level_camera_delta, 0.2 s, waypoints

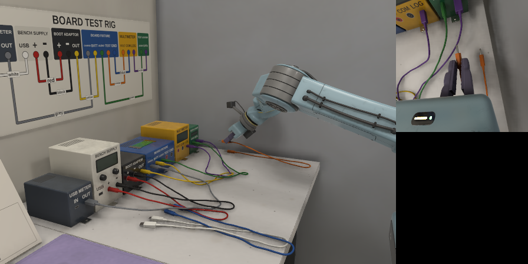R 112 326 1207, -63 70 33, 46 -1 89, 9. Base. Camera 393, 0 24 97, 100 0 0

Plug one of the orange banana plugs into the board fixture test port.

R473490469500500500491 B500500500
